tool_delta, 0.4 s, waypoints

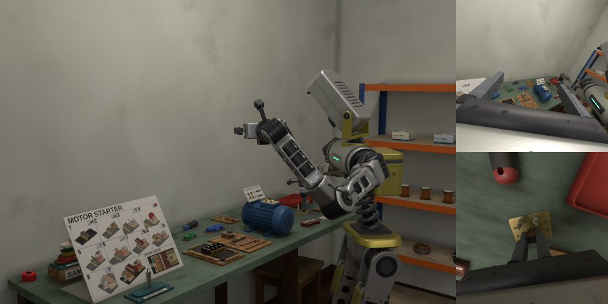R 414 688 2617, 0 100 0, 18 0 98, 16. L 86 159 1612, -23 7 97, 97 -3 23, 110. Base. Camera 717, 0 14 99, 100 0 0

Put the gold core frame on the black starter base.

R510497476500500500485 L500500500 B500500500
